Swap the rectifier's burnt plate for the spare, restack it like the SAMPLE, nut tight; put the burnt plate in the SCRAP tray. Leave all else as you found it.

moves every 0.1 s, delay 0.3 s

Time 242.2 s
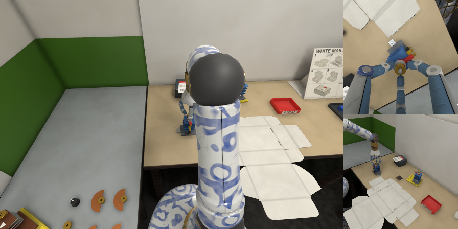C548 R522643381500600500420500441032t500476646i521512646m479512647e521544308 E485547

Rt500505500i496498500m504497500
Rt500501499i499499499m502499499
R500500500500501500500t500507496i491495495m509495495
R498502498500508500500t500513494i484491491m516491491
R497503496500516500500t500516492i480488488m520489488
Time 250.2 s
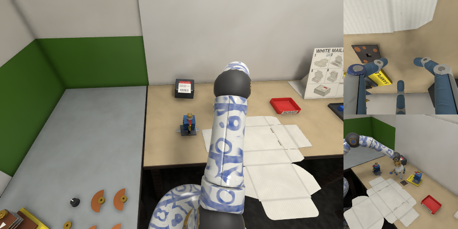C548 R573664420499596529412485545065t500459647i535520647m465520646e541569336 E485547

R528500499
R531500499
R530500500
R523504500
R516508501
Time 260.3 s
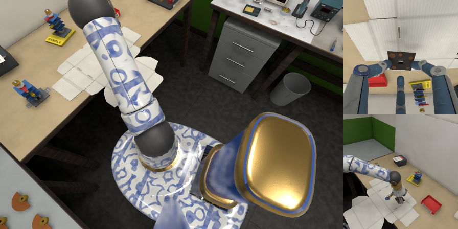C567 R419643428477595519409486462043t500468647i526520646m479512644e456562340 E434566

B483493500
B491496500
B497497501
B500495502
B499491505
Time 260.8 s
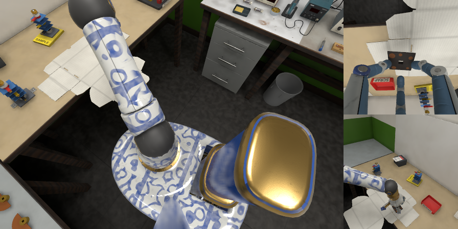C567 R419642428477595519409485462043t500468647i526520646m479512644e456562341 E434566

B498487508
B497482511
B496477513
B495473516
B495470518
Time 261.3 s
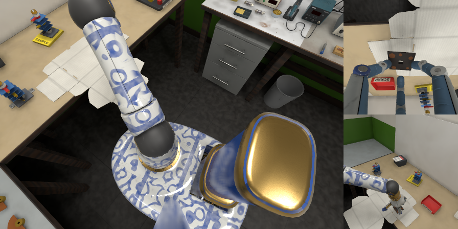C567 R419642428477595519409486462043t500468647i526520646m479512644e456562341 E434566

B494466520
B494463522
B493459524
B493456525
B493454527
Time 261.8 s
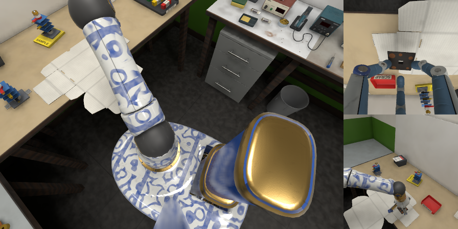C567 R419643428477595519409486462043t500468647i526520646m479512644e456562341 E434566

B493452528
B492450530
B491448530
B491448531
B492447531
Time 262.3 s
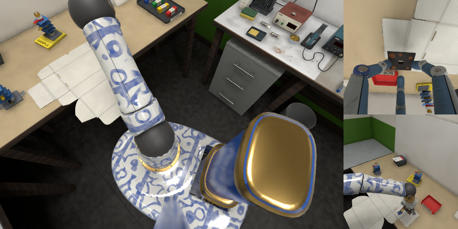C567 R419643428477595519409486462043t500468647i526520646m479512644e456562340 E434566

B492446532
B492446532
B492447531
B492448530
B492448530
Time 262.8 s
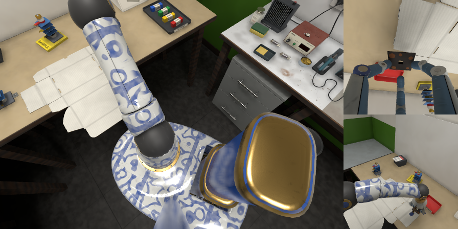C567 R419643428477595519409486462043t500468647i526520646m479512644e456562340 E434566

B492450530
B492452528
B492455526
B493457525
B494460524
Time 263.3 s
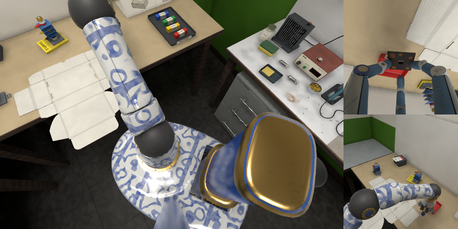C567 R419643428477595519409486462043t500468647i526520646m479512644e456562340 E434566

B494462522
B494466520
B495470517
B496475515
B496478513
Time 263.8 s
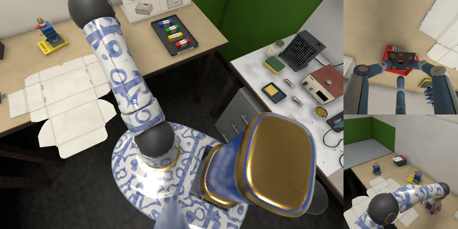C567 R419643428477595519409486462043t500468647i526520646m479512644e456562340 E434566

B497482511
B497487508
B498492505
B499496502
hold
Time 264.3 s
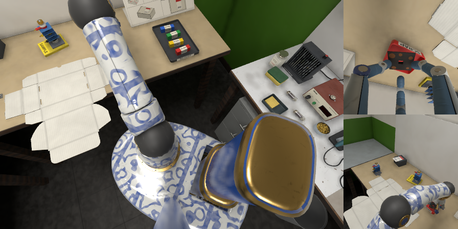C567 R419643428477595519409486462043t500468647i526520646m479512644e456562340 E434566

hold
hold
hold
R496500502500506500500
R491501503500512500500
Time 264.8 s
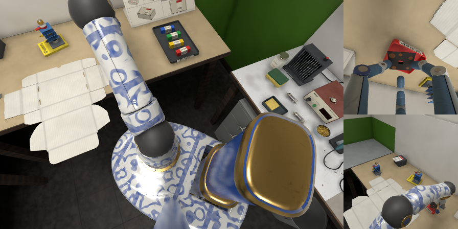C567 R419643428477595519409486462043t500468647i526520646m479512644e456562341 E434566

R488502504500515500500
R487501505500516500500
R487501505500517500500
R487502506500517500500
R488502506500517500500
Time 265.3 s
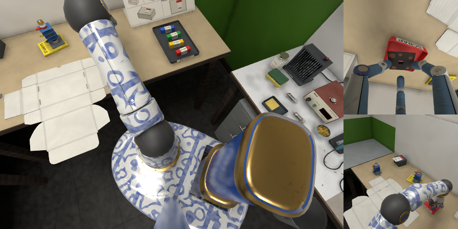C567 R415643430481595523403485481043t500468647i526520646m479512644e451565340 E434566

R488504505500515500500
R493512503500509500500
R498520501
R501524500
R500524500
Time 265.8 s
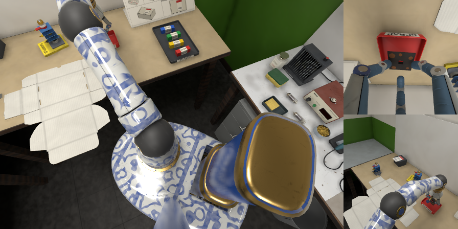C567 R409646432488596527401485507043t500468647i526520646m479512644e445571341 E434566

R500524500
R500523500
R500517499
R500512499t500506498
Rt500503498i497494498m497502501
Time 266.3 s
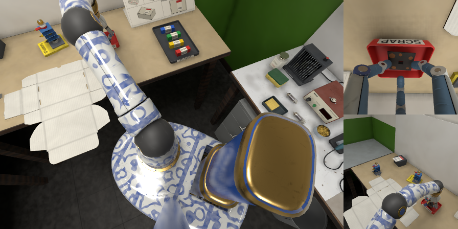C567 R409659433488596527401485507043t500468647i526520646m479512644e444576342 E434566

Rt500497500i503498500m491506503
Rt500493501i507500501m487508503
R500501500t500492501i508501501
Rt500492501i508501501
Rt500495500i506501500
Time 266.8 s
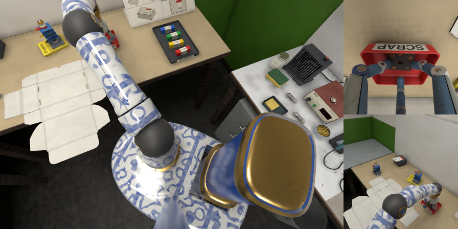C567 R409662432488596527401485507051t500467646i528519646m472516646e443577343 E434566

Rt500497500i505500500
Rt500501500i501500500
Ri498500500
hold
hold
hold
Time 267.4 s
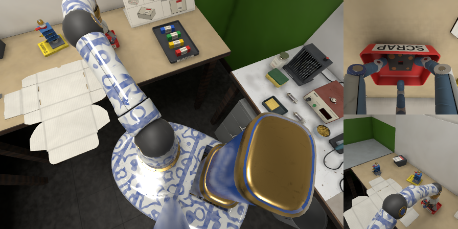C567 R409662432488596527401485507064t500460647i536520647m466520647e443577343 E434566

R500494500
R500488500
R500480500
R501474500t500498500i502501500m497501500
R502468498t500492500i507504500m492504500
R503465495t500487500i511506500m488507500
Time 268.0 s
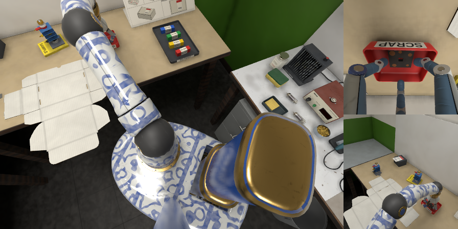C567 R409657432488596527401485507064t500460647i535520647m466520647e444575342 E434566

R507463488e503476484
R511462481
R515464474
R518469470
R518474468
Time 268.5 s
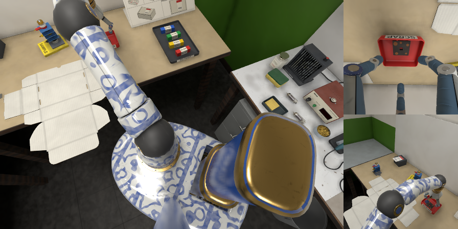C567 R412639428487595527401485507089t500447647i545526647m455526647e446563335 E434566

R517477470
R514484477
R510490484
R505495492
hold
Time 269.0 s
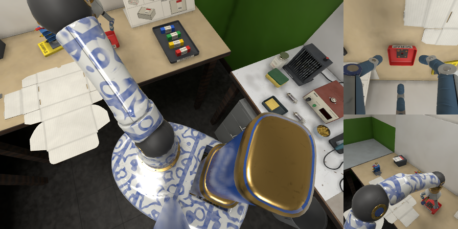C567 R421626413487595527401485507090t500447647i546526647m454527647e453546321 E434566

hold
hold
hold
R500500500
hold
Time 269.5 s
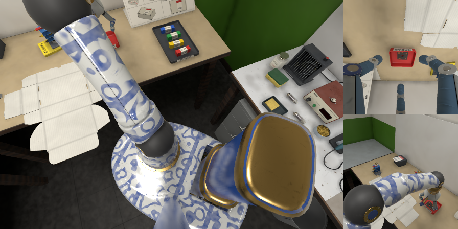C567 R422624411488596527401485507090t500447647i546526647m454527647e454545319 E434566

hold
hold
hold
hold
hold
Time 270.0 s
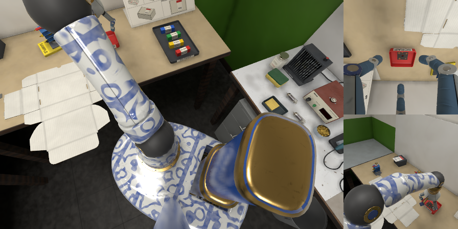C567 R422624411488596527401485507090t500447647i546526647m454527647e454545319 E434566

hold
hold
hold
hold
hold
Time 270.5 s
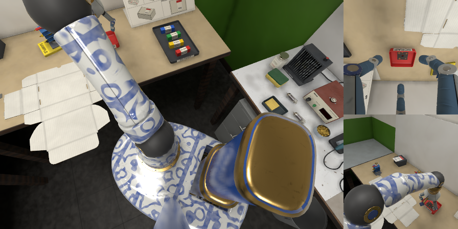C567 R422624411488596527401485507090t500447647i546526647m454527647e454545319 E434566

done
